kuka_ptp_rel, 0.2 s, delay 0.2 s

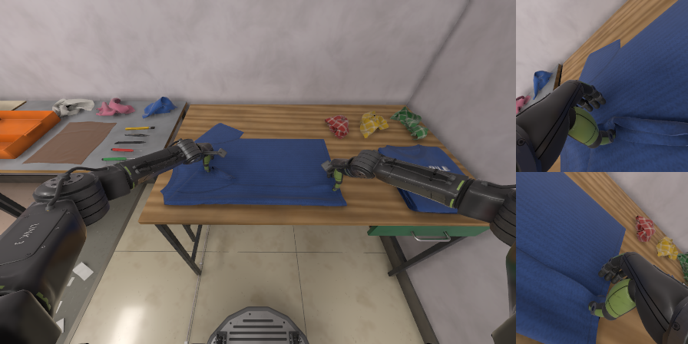R joints 70 50 -94 84 48 -44 55, 581 -287 810, -3 0 -100, 100 -1 -3, 50, tips 15 14 124, 21 79 126, 4 79 125, -13 80 122, -27 81 110. L joints 69 28 -90 58 41 -39 55, 685 204 805, 12 2 -99, -99 0 -12, 51, tips 15 -14 124, 21 -80 126, 4 -79 126, -13 -80 122, -28 -81 109. Torso joints 432. Base. Head 0 48. Camera 103 -1 1400, 67 0 -75, 0 -100 0

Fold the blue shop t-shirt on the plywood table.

R: GRIP(50.4)
L: PTP_REL {A1 -0.05, A2 0.01, A3 0.05, A4 0.05, A5 -0.32, A6 0.06, A7 0.25}
L: GRIP(49.5)
L: SET_thumb({thumb_x -0.6, thumb_y -1.0, thumb_z -0.3})
